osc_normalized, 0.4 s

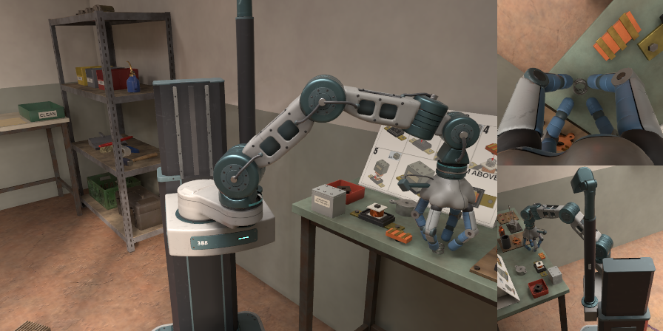R 401 518 34, 0 0 -100, -45 89 0, 38, tips 0 -29 157, 29 0 156, 0 28 157, -28 0 157. Base. Camera 1093 -85 496, -93 20 -32, 22 98 -2

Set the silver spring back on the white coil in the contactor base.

[0.001, 0.002, -0.075, 0.005, -0.009, 0.001, 0.51, 0.000, -0.024, 0.016, 0.039, 0.000, 0.017, 0.000, 0.046, 0.020, -0.039, 0.000, 0.020, 0.000, 0.000, 0.000]
